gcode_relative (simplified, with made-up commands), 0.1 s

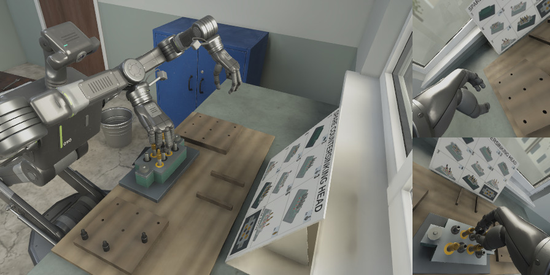R 515 -15 121, 5 -2 -100, 95 -30 5, 4, tips 14 36 124, 24 54 125, 5 56 125, -11 43 56, -22 42 51. L 564 346 164, 0 0 -100, -100 4 0, 37, tips 15 -21 124, 24 -72 125, 6 -73 125, -10 -40 66, -21 -39 60. Base. Camera 875 -550 633, -31 74 -60, 91 42 5

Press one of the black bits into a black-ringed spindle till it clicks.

T1 G91 G1 X-0.2 Y0.3 Z2.0 A0.0 B0.0 C0.0 S0.0
T1 M100 (thumb) -1.0 -7.0 3.0
T1 M100 (index) 0.9 2.9 1.1
T1 M100 (middle) 0.0 5.0 1.9
T2 G91 G1 X0.0 Y0.0 Z0.0 A0.0 B0.0 C0.0 S36.3
